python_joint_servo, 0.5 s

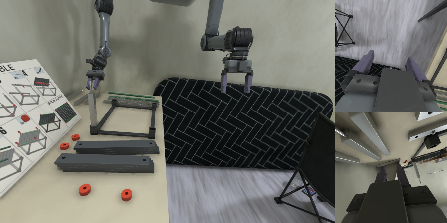R joints -56 30 -13 77 23 28 -137, 68 -425 90, 79 1 -61, 7 99 10, 31. L joints -17 4 7 114 -12 -86 7, 373 312 237, 20 10 -97, 1 -99 -10, 94. Torso joints 692. Base. Camera 992 -23 381, -91 8 -40, 4 99 12
right.servo_j([-0.973, 0.522, -0.221, 1.341, 0.410, 0.490, -2.385])
right.gripper.move(0.031)
left.servo_j([-0.296, 0.063, 0.127, 1.997, -0.207, -1.498, 0.118])
left.gripper.move(0.094)
torso.move(0.692)
base.move(0.000, 0.000, 0.000)

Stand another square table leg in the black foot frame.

right.servo_j([-0.975, 0.536, -0.248, 1.312, 0.449, 0.502, -2.473])
